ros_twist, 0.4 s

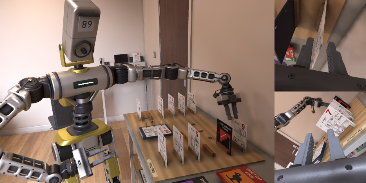R 321 -29 141, 23 96 17, 74 -6 -67, 26. L 478 636 158, 40 -15 -91, 40 92 2, 26. Base. Camera 1001 -321 604, -79 54 -27, 58 82 -5

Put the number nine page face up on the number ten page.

right_twist: {linear: {x: 0.000, y: 0.000, z: 0.000}, angular: {x: 0.00, y: 0.00, z: 0.00}}
right_gripper: {position: 0.026}
left_twist: {linear: {x: -0.001, y: 0.002, z: -0.021}, angular: {x: 0.00, y: 0.00, z: 0.00}}
left_gripper: {position: 0.026}
cmd_vel: {linear: {x: 0.000, y: 0.000}, angular: {z: 0.000}}
